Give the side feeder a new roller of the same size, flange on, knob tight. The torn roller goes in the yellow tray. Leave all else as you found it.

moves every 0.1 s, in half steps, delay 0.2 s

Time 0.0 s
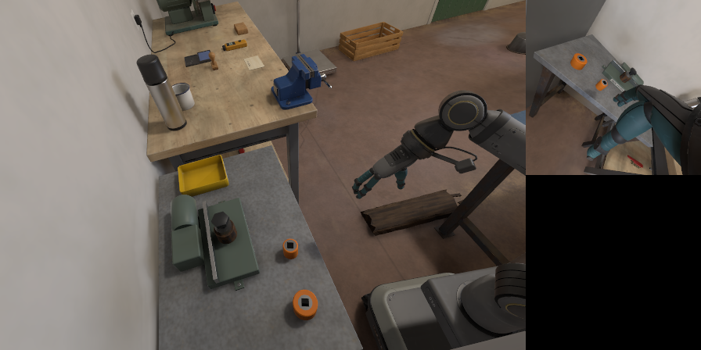C549 R556621338500600500401500486081t513490603i518589604m503590605e634607298

hold
R499498502
R499490502e500490500
R499480502e500478500
R498466499e501466498
R498458499e500458500
R498446499e499454502
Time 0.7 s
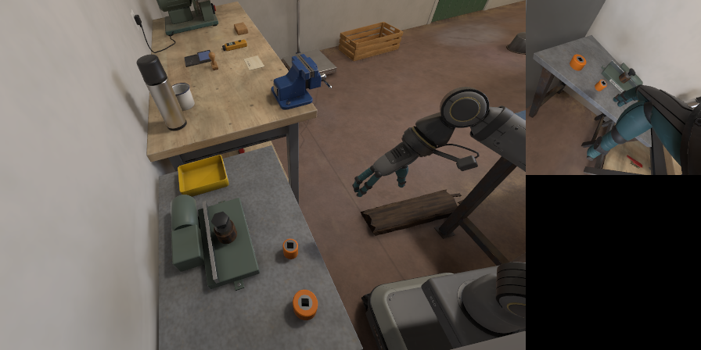C549 R556618338500600500401500486081t513490603i518589604m503590605e634604298

R499440502e495450503
R499440502e495450503
R499446502e499450502
R498450499e500450500
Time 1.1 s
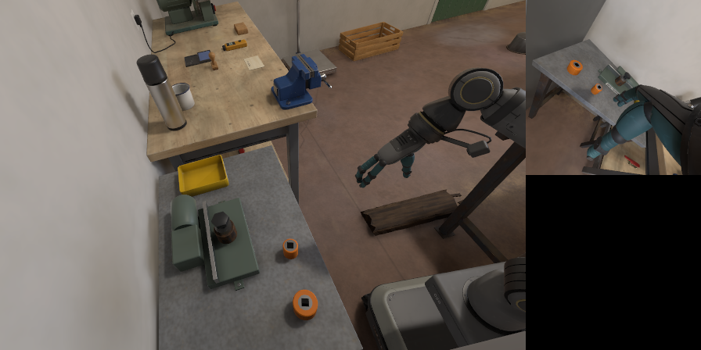C549 R556607338500600500401500486081t513490603i518589604m503590605e634595298

R498450499e500450500
R500452500e500450500
R499450502e500450500
R499452502e500450500
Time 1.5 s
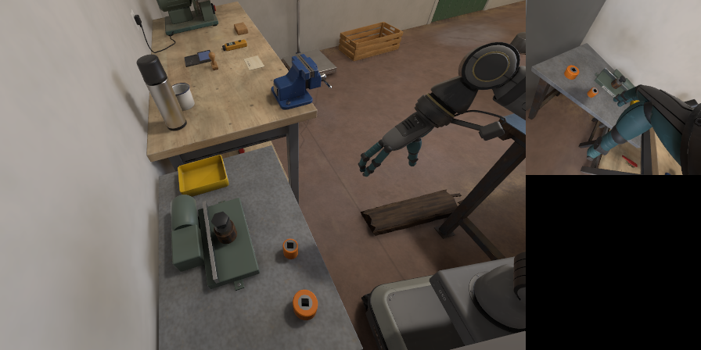C549 R556598338500600500401500486081t513490603i518589604m503590605e634587298

R497452500e500450500
R498452499e500450500
R498452499e500450500
R499450502e500450500
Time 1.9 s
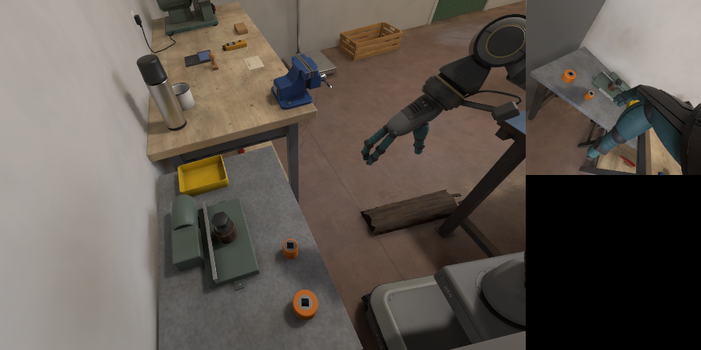C549 R556589338500600500401500486081t513490603i518589604m503590605e634578298

R499448502e499450502
R499450502e500450500
R498452499e501450498
R498450499e500450500
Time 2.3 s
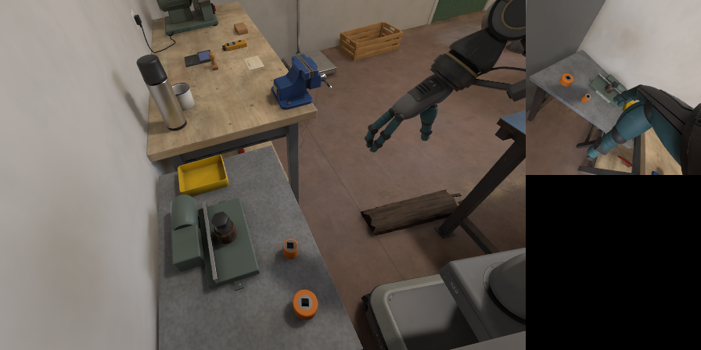C549 R556581338500600500401500486081t513490603i518589604m503590605e634569298

R498450499e500450500
R499450502e500450500
R499452502e500450500
R499450502e500450500
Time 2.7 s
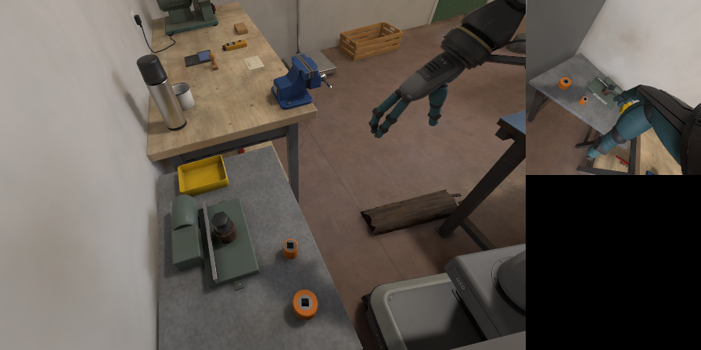C549 R556572338500600500401500486081t513490603i518589604m503590605e634560298

R497452500e500450500
R497458500e504450498
R497468500e505454497
R500478500e505468497
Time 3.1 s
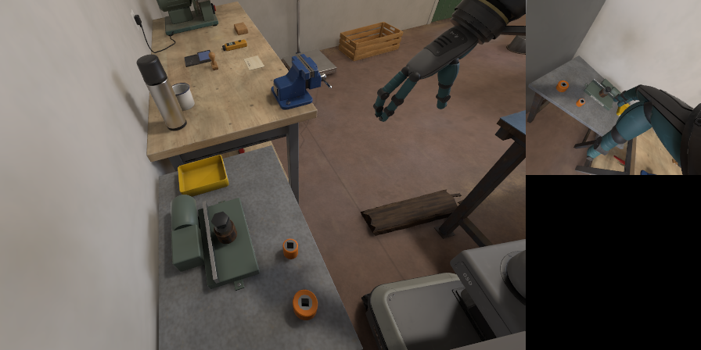C549 R556563338500600500401500486081t513490603i518589604m503590605e634551298

hold
hold
hold
B501499500
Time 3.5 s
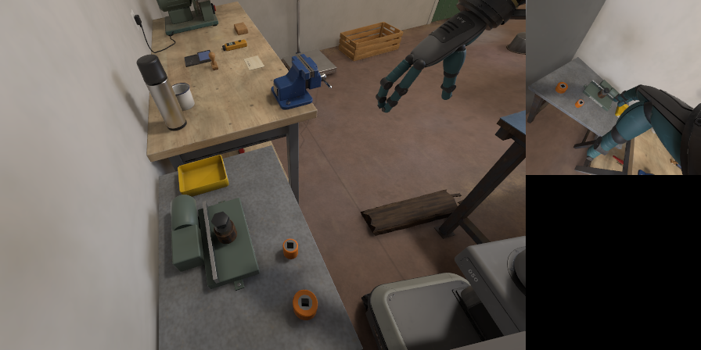C549 R556561338500600500401500486081t513490603i518589604m503590605e635547298

B504494502
B511485505
B518474508
B525464510
B530456512
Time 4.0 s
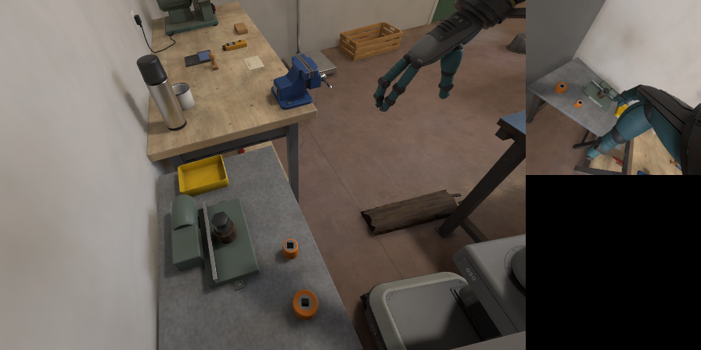C549 R551560341500600500401500485081t513490603i518589604m503590605e630547302

B535450515
B539446516
B541444517
B541443517
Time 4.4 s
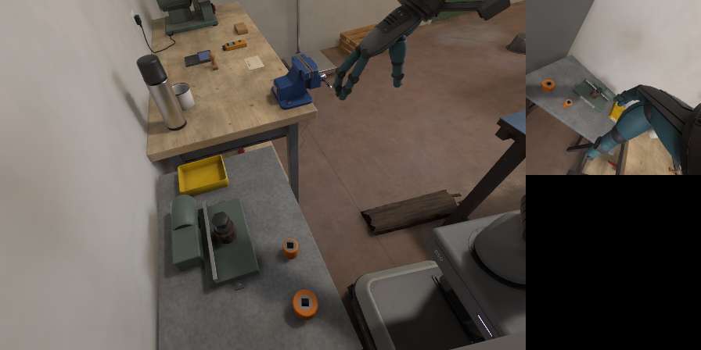C549 R536561353500600500402500482081t513490603i518589604m503590605e614547319

B540444517
B538447516
B534452514
B529458512
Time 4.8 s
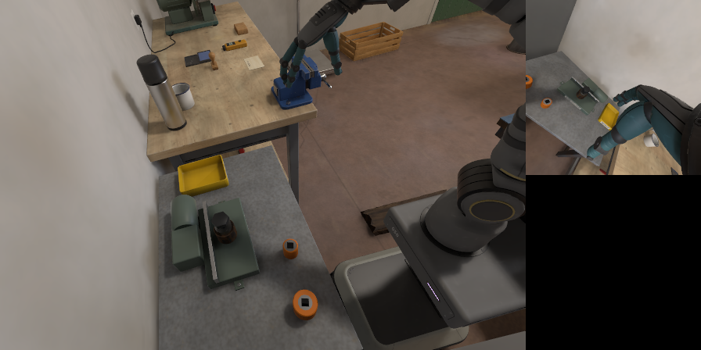C549 R511561369500600500403500477081t513490603i518589604m503590605e593547337

B523466510
B517476508
B510487504
hold
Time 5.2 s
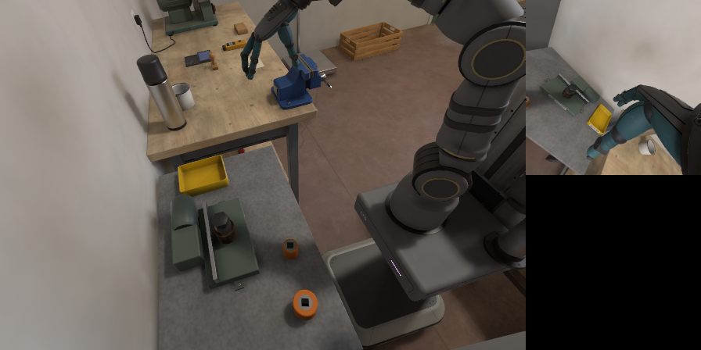C549 R496561378500600500403500474081t513490603i518589604m503590605e580547348

hold
hold
hold
hold
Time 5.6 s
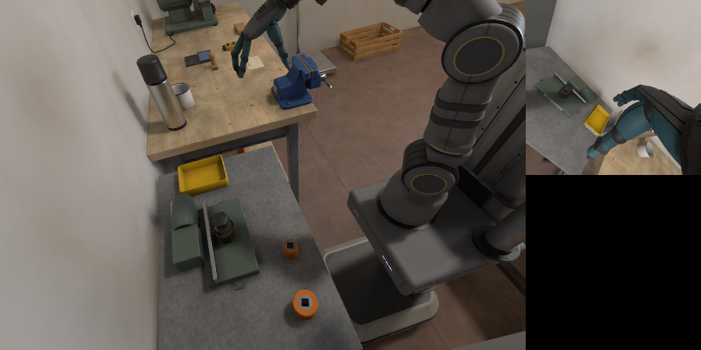C549 R496561378500600500404500474081t513490603i518589604m503590605e579547349

R482514481500506500500t500505501i500495501m500495500
R465530458500514500500t500510501i500490501m500489500
R443548434500522500500t500508501m500488500
R434556421500526500500t500505500m500495500
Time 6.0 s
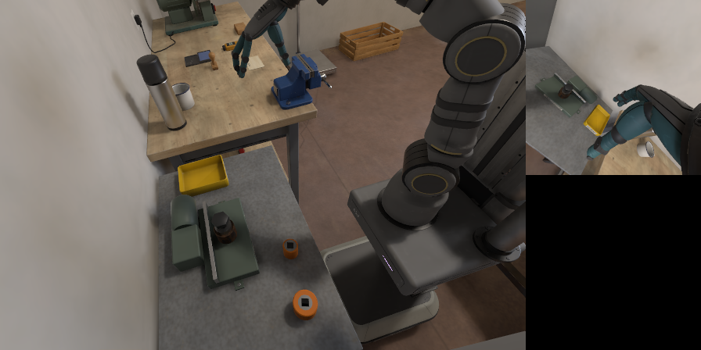C549 R494562377500600500403500476081t513492604i518586605m503587605e580547348

R426564414500530500500t500502500
R426564411500530500500t500511501i500494501m500497500
R426566411500530500500t500502500i500498500m500498500
R426564411500530500500t500510500i500494500m500496500
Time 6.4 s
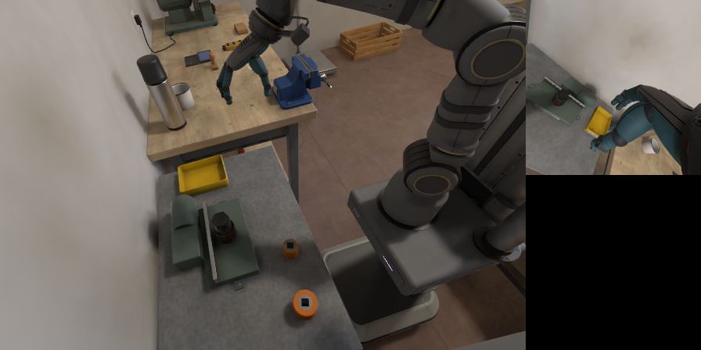C549 R483572363500600500400500492067t513500605i518579605m503579605e580547346

R425566413499530502500t501520498i500487499m500493499
R426568414500530503500t500497500i500502500m500501500
R432578419500528503500m500502500
R441590430499524502500i500508500
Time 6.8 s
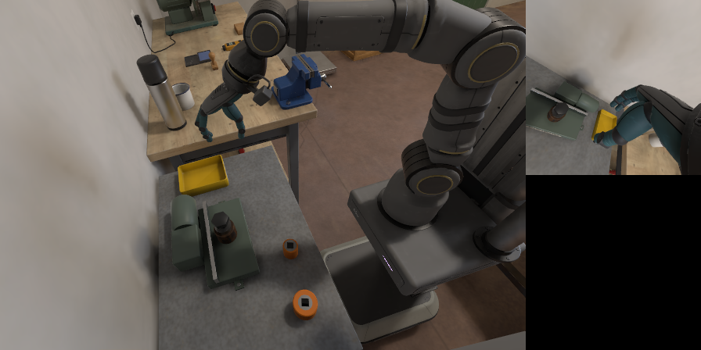C549 R470584347501600500401501510043t513515605i518568605m503573605e572548346

R455606448499518502500t500494499m500501500
R471618467500512500500
R485626484
R494626495
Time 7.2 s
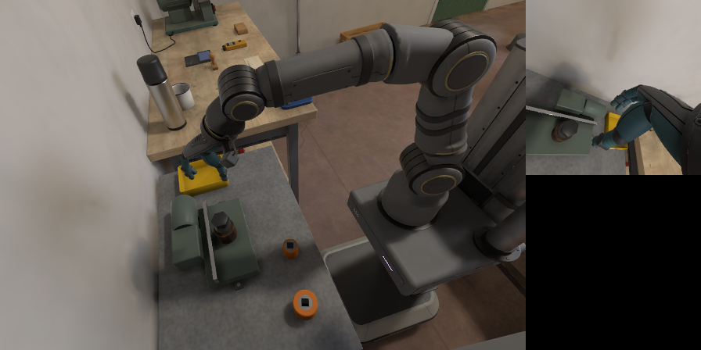C549 R460603335500600500403500525061t513502605i518576606m503576605e563550344

R499610502
R500586500
R502552501
hold
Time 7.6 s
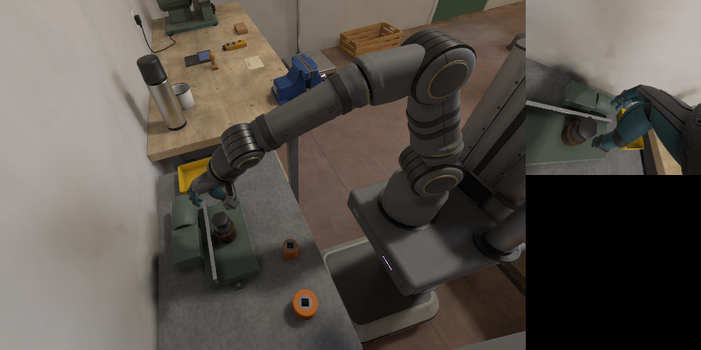C549 R459622334500600500403500526062t513502604i518577606m503576605e558552344

hold
hold
hold
hold
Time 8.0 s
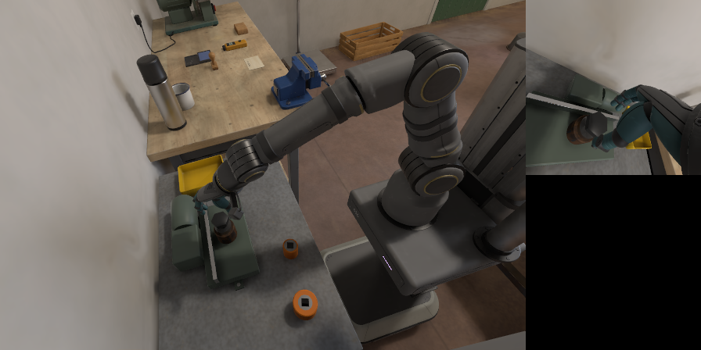C549 R459627334500600500403500526062t513502604i518577606m503576605e557552344

R499498502
R497498503
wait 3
R500516497t500504500i500498500m500497500
R500534497499502502500t500506500i500496500m500495500
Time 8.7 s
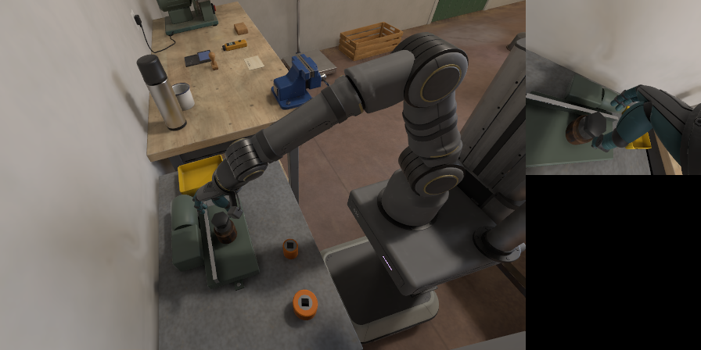C549 R459626334500600500403500526062t513502604i518577606m503576605e557552344

R500546497t500506500m500495500
R501542498t500506500i500496500m500495500
R501528498t500505500i500496500m500495500
Rt500505500i500496500m500495500
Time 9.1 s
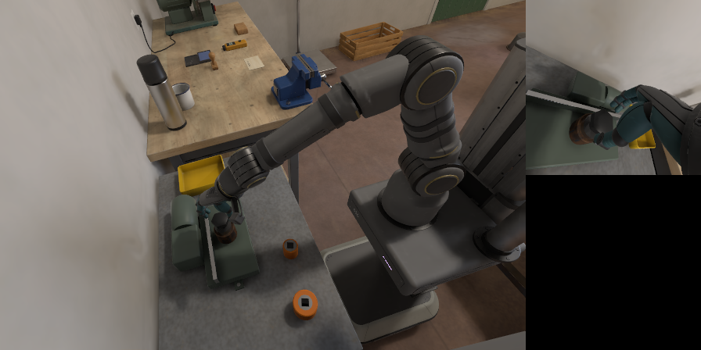C549 R459633334500600500404500526051t513508604i518572606m503571605e555553343

Rt500504500i500496500m500495500
R500500500t500504500i500496500m500495500
Rt500504500i500495500m500495500
Rt500504500i500495500m500499500
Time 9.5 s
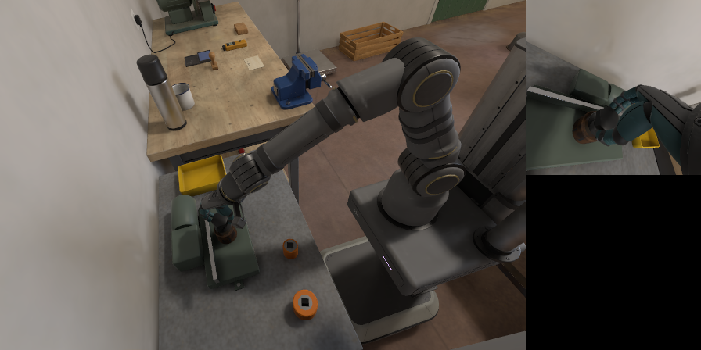C549 R459635334499600500404500527040t513514604i518567606m504565605e555553343

Rt500499500i500495500
Rt500499500i500499500m500499500
Rt500510499i500493499m500495499
Rt501521496i500486497m500492498
Rt502527492i499482495m500490497
R500500500500496500500m500490497
R500500500500476500500t502527492i499481495m500488497
R500500500500454500500
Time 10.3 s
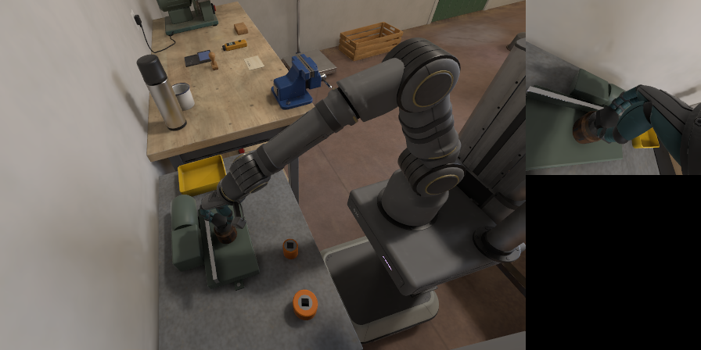C549 R459635334500600500404500526034t513516604i518563605m503564605e555553343

R500500500500432500500t502526492m501489497
R500502500500418500500
R500502497500410500500t496526492i501480495e483524602
R500502497500406500500
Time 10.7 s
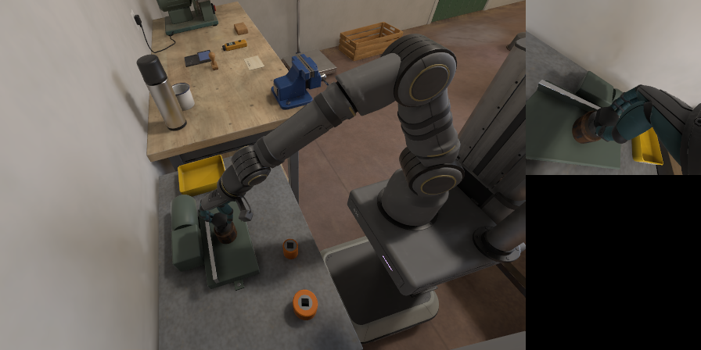C549 R459635334500600500400500498033t518517604i516563605m503561605e554553350

R500500497500406500500
R500498500499412502500
R499498502497440500500
R499500502497468500500
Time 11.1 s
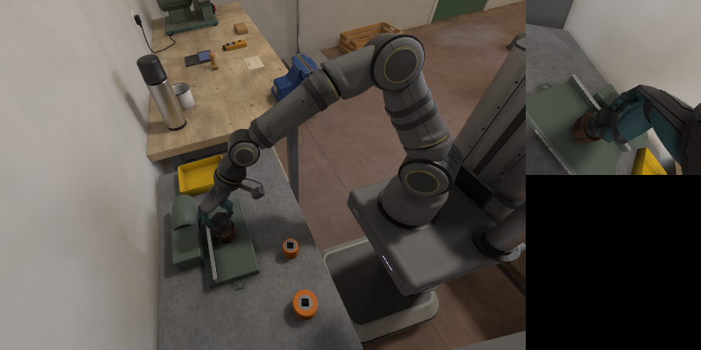C549 R459635334500600501416500445034t513516604i517562605m503563605e550561369

hold
R499500502500498500500
hold
hold
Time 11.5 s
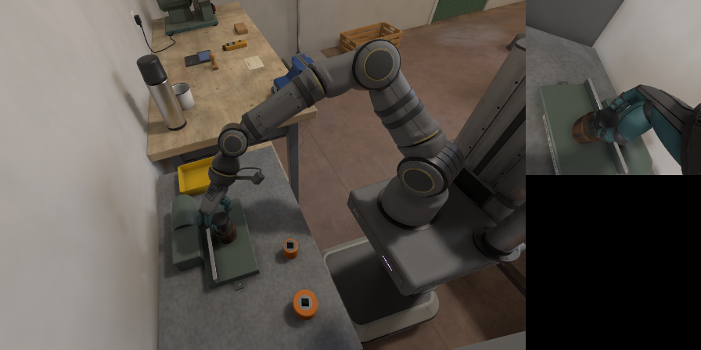C549 R459635334500600499429499430034t512516604i518562605m504563605e548564373

hold
Rt500514497i500491498m500495499
Rt499500500i500499500m500499500
Rt500499500i500501500m500501500
Rt500499500i500502500m500502500
Rt500499500i500502500m500502500
R500500500t500498500i500502500m500503500
Rt500492500i500507500m500508500
Rt500491500i500509500m500508500
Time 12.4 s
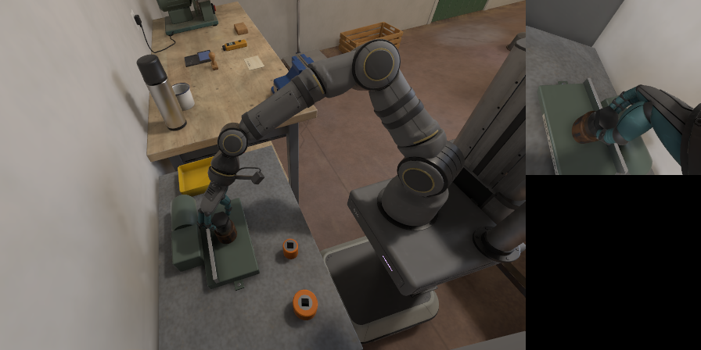C549 R459635334499600500429499430040t513513604i518565606m504566606e548564373

Rt500493500i500507500
Rt500497500
hold
hold
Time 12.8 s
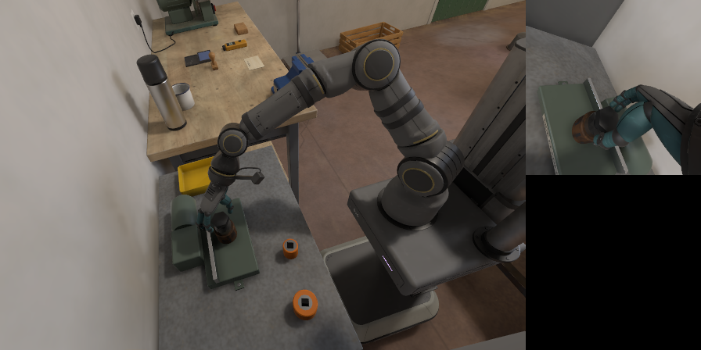C549 R459635334500600500429499430057t512504605i518574606m504574606e548564373

R495500496
R489500491
R474500493500504500500
R454498505500508500500
R439498503500512500500
R434498482500514500500t499503500
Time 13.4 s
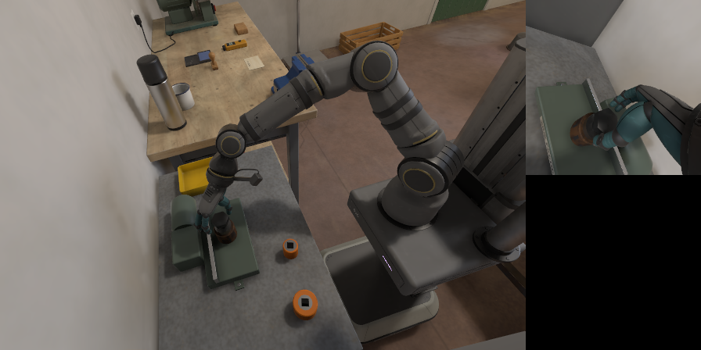C549 R456635333500600500428499430057t513504605i518574606m504574606e545566372

R449498455500514500500t499505500
R473498437500514500500t501506501
R509498441502516501500t503506501
R541498456502516501500
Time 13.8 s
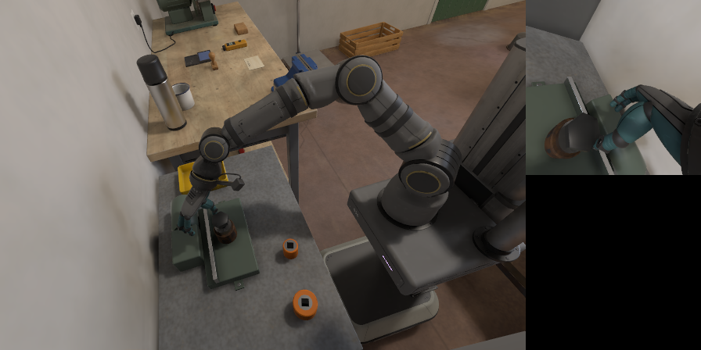C549 R446634329500600500423500436059t510503604i518574606m504574606e538569366

R562500487500516500500t504501500
R568500522500516500500t504499500
R550500552500516500500t503496500
R523500571500514500500t500494500
